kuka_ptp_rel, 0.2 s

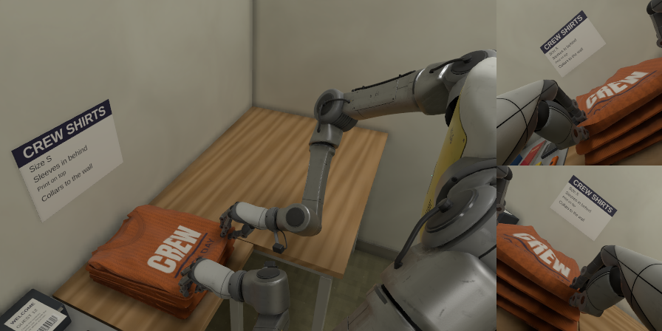R joints 55 35 -114 99 -28 -82 130, 592 -75 93, 57 4 -82, 82 6 57, 3, tips 16 37 135, 26 55 136, 6 57 137, -11 54 132. L joints 33 38 -87 100 -39 -78 112, 578 122 92, 57 4 -82, -82 -6 -57, 2, tips 17 -39 135, 26 -57 136, 10 -58 137, -11 -53 132. Torso joints 856. Base. Camera 190 588 854, 37 -74 -56, -90 -45 0

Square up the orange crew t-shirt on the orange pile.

R: PTP_REL {A1 -0.56, A2 -0.32, A3 -0.12, A4 -0.67, A5 -0.66, A6 -0.15, A7 0.28}
R: GRIP(0.0)
R: SET_thumb({thumb_x 0.0, thumb_y 0.0, thumb_z -1.0})
L: PTP_REL {A1 -0.39, A2 -0.12, A3 -0.22, A4 -0.59, A5 -0.94, A6 0.29, A7 0.62}
L: GRIP(0.0)
